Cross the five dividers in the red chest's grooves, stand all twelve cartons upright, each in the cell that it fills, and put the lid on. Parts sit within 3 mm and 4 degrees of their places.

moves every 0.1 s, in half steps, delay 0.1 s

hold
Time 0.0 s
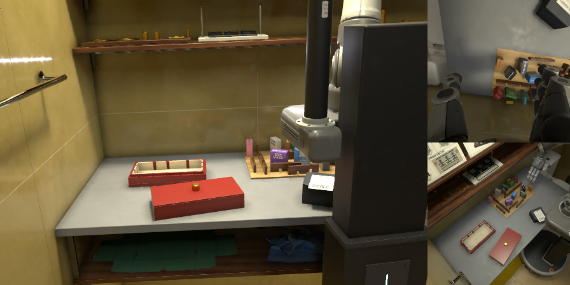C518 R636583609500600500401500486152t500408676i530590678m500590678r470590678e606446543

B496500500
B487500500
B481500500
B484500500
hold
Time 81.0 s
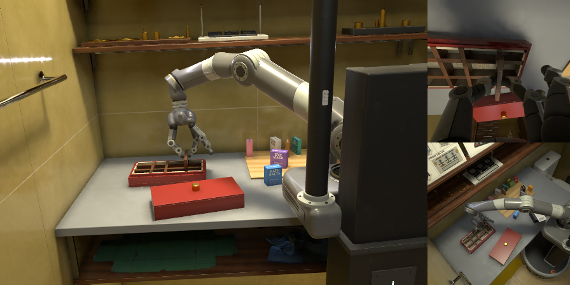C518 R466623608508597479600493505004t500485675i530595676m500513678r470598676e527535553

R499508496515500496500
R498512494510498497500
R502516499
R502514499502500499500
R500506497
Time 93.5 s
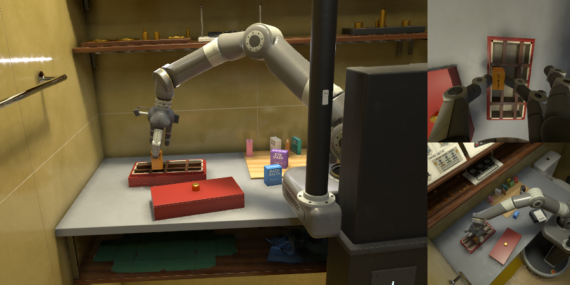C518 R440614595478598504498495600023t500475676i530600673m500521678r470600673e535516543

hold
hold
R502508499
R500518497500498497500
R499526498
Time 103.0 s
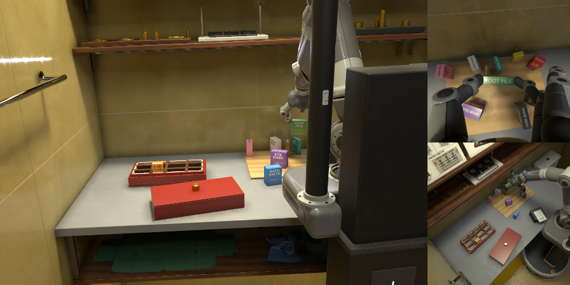C518 R583602640507581558599500487062t500456676i530609670m500542678r470602673e576486523

R433502465500496500500e480496472
R434502466e472498472
R430504464e466502471
R425502465499496498500e465504469
R420502465
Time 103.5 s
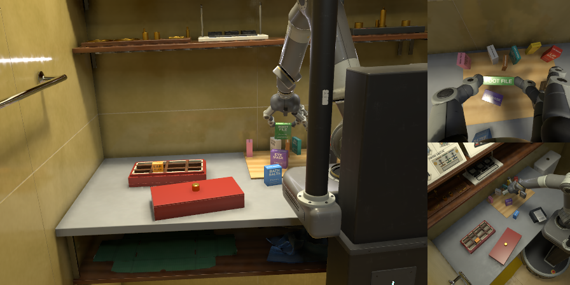C518 R564602631506581559599500489062t500456676i530609670m500542678r470600674e568485514

R413504466500496500500
R403506466
R397506465500496500500
R394510468
R393514474500496500500
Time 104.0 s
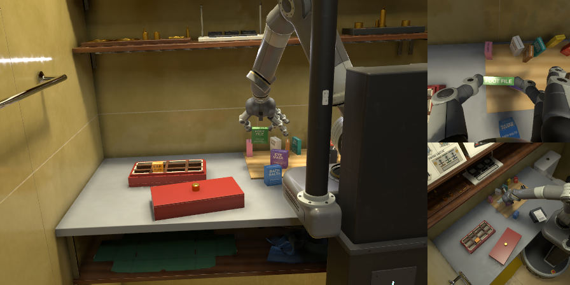C518 R538604622504581559600500493062t500456676i530609670m500542678r470600674e555488505

R391516478499494498500
R391514480
R391512483500496500500
R391512486498496501500e455530498
R390512489496496501500e459530510
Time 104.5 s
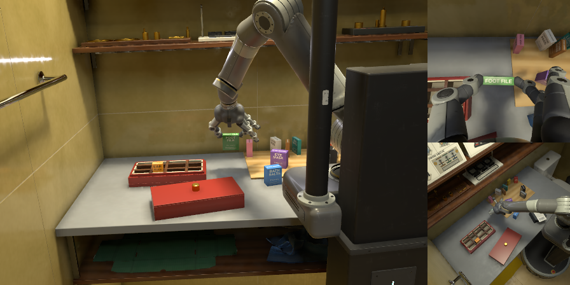C518 R508608617503581559600499496062t500456676i530609670m500542678r470600674e539496500

R391512493494496499500e460532517
R389510497492494499500e459534526
R389510500487494500500
R390510502484496503500
R394510503483496501500
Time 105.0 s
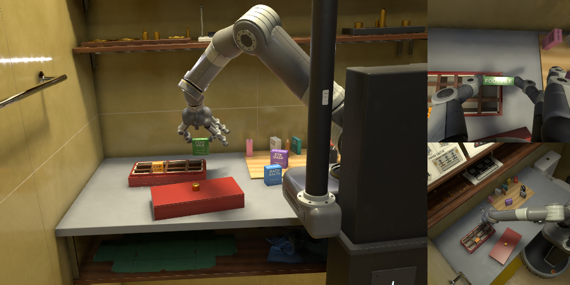C518 R477611615502586551600498499062t500456676i530609670m500542678r470600674e527506506

R404508503484496500500
R423508504487496500500
R450508502491498502500
R474510503
hold
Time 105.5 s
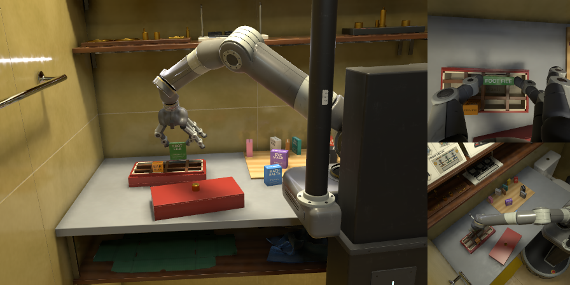C518 R456614616502591541600497501062t500456676i530609670m500542678r470600674e518518517

R500500500498498501500
R502498499
hold
R500502500
R498510501500500503500
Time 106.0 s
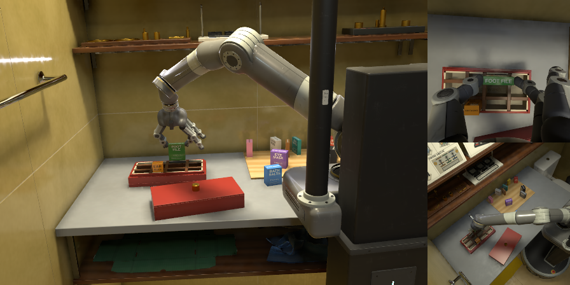C518 R456614616501591540600498502062t500456676i530609670m500542678r470600674e518519518

R498518501
R498526501
R500530500
R503532500
R501528502
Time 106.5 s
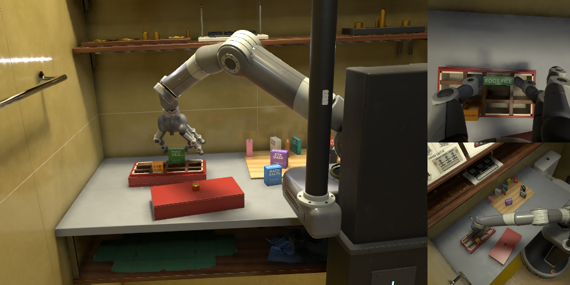C518 R456621616500592540600499502062t500456676i530609670m500542678r470600674e516521519

R500520500
R500512500
hold
R500502500
hold
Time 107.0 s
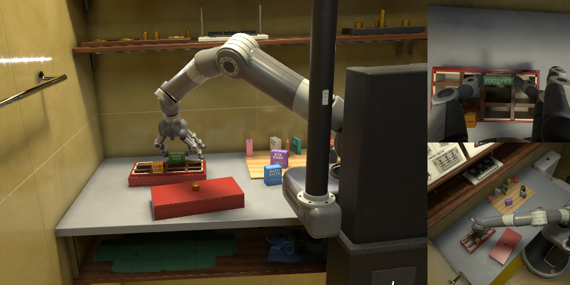C518 R456625616500592540600499502062t500456676i530609670m500542678r470600674e515523520

hold
Rt500503500m500495499
R502500499t500501500i500501500m500499500
Rt500499500m500501500
R500500500t500498500m500502500
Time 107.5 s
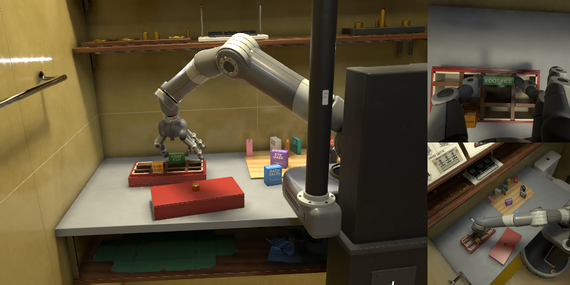C518 R456625616500592540600499502064t500456676i530609670m500542678r470600674e515523520

Rt500496500m500503500
Rt500496500m500503500
Rm500503500
R500496500i500507495r500512493
R500482500i500511492r500516490
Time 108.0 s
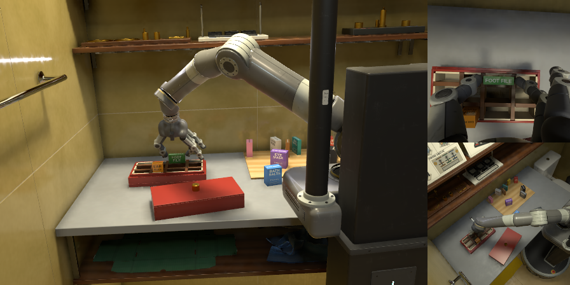C518 R455625616500592540600499502071t500452676i530609669m500546678r470601673e515523520

R505464503t500504500i500515488m500496500r500522484
R527452514500502500500t500512500m500488500
R551452528t500512500m500488500
R574472540499504498500t500512500m500488500r500504497
R588492547t500501500i500502498m500498500
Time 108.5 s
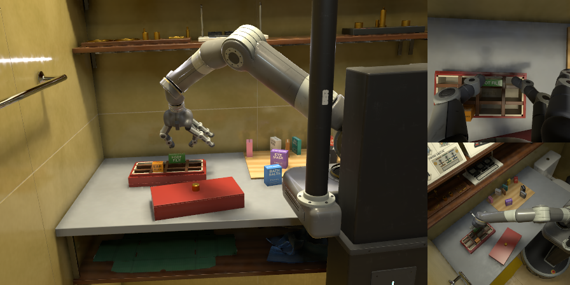C518 R463615620500591540600499501053t500461676i530623659m500536678r470624657e519518520

R590504550500504497500t500507499i500500499m500489498r500498502
R593506551502504499500t500504500i500502498m500497500r500499500
R593506551502504499500t500505500m500496500
R592506549499506498500t500503499i500504496m500496499r500501499
R590506550t500512497i500500499m500481495r500498502
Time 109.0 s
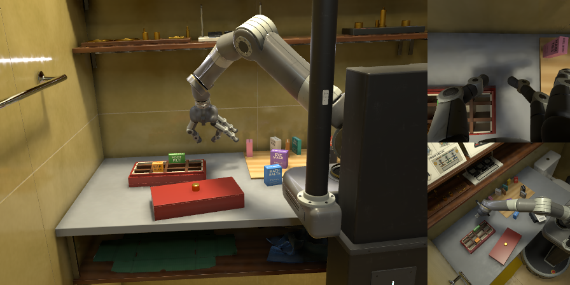C518 R489616634503591541600498497039t500467676i530621660m500529678r470623657e528511526

R590506550500504497500t500504499i500503497m500495499r500500501
R593506551502504499500t500509498i500501499m500489497r500496503
R592506549502504499500t500496502i500508493m500511503r500502499
R590506550502504499500i500505496
R589506549500504497500
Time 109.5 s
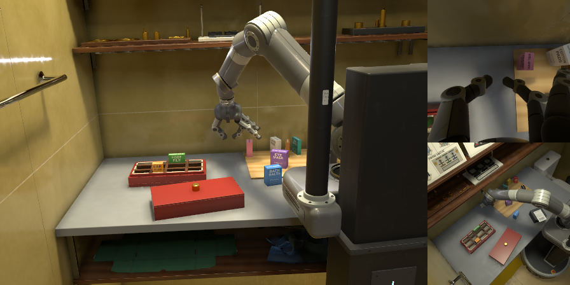C518 R514618647506591540600496494025t500473675i530621660m500521676r470623659e536509535

R579506544499504498500i500502498
R566504537500504500500
R546502525
R530502514502502499500
R515500509
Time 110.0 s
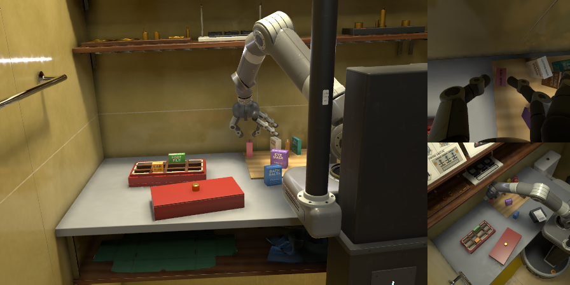C518 R532619657508591540599496491036t500470676i530624657m500529678r470625657e543509544

hold
hold
hold
R502510499
R502522499
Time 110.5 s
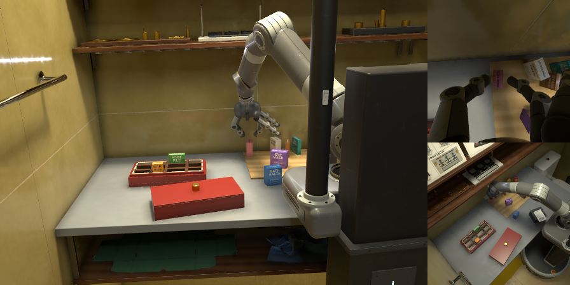C518 R533619658508591540599495490036t500470676i530624657m500529678r470625657e543510544

R500532500
R500534500t500505500m500496500
R502528499500498500500
R502518499t500505500m500495500
R500508500t500505500m500495500
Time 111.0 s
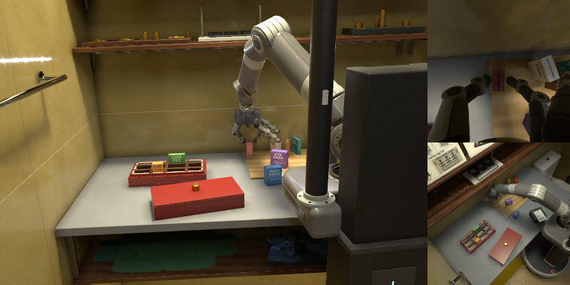C518 R533627658508591540599495491029t500473676i530624657m500526678r470625657e542512546

Rt500505500m500496500
Rt500505500m500499500
Rt500502499i500499501m500496499r500499501
Rt500504498i500494505m500492497r500494505
Ri500493506r500493506
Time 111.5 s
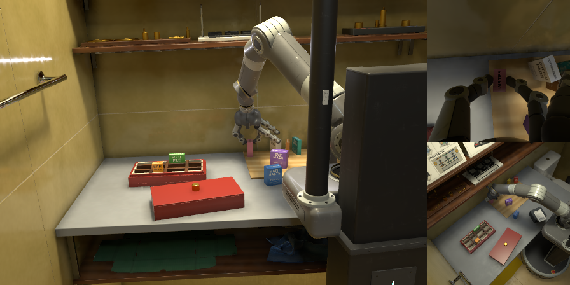C518 R533628658508591540599495491024t500477676i530624657m500524678r470625657e542513547

R500496500t500505498i500492506m500491497r500493506
R500482500i500492506m500492498r500492506e512492498
R497468497500498500500i500492506r500492506e515484493
R487460485500488500500i500492505r500492506
R473460467500476500500i500492505r500492505
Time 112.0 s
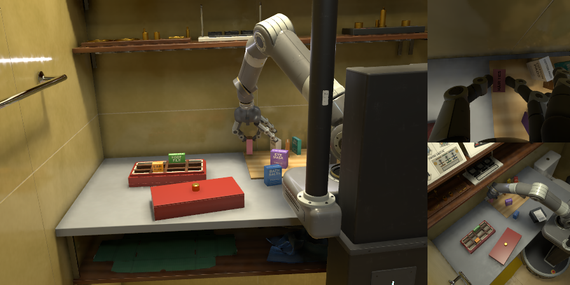C518 R532623657507591541600495493023t500477676i530612667m500522678r470613667e543511546

R463468458500468500500i500493504r500495503
R459478453500464500500i500492504
R458486452497464500500r500496502
R458488449497464500500
R460490450500462500500
